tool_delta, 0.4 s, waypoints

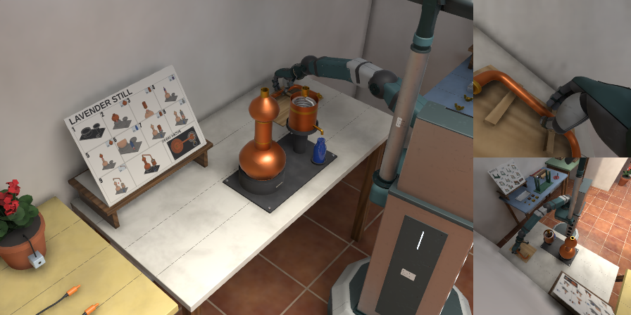R 183 1228 1835, -8 99 13, -62 -15 77, 25, tips 16 28 124, 21 67 125, 4 69 125. Base. Camera 1264, 0 66 75, 100 0 0

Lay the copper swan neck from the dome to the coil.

R500500506500500500504t499498501i500501500m500498500 B500500500
